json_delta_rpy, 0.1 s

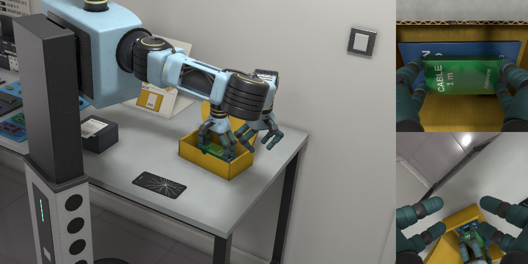R 379 -346 164, 0 0 -100, -94 34 0, 39, tips 19 -28 112, 19 27 112, -19 27 112, -19 -28 112. L 411 -135 46, 0 0 -100, -17 99 0, 92, tips 19 53 131, 19 -55 132, -19 -54 132, -19 54 132. Base. Camera -645 -1244 986, 57 65 -50, 77 -64 5

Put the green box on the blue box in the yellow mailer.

{"left": {"position": {"x": 0.3, "y": -0.2, "z": -0.3}, "rotation": {"roll": 0.0, "pitch": 0.0, "yaw": 0.5}, "grip": 0.69, "thumb": {"thumb_x": 0.0, "thumb_y": 4.8, "thumb_z": 0.3}, "index": {"index_x": 0.0, "index_y": -8.0, "index_z": 1.6}, "middle": {"middle_x": 0.0, "middle_y": -8.1, "middle_z": 1.6}, "ring": {"ring_x": 0.0, "ring_y": 8.7, "ring_z": 1.4}}}
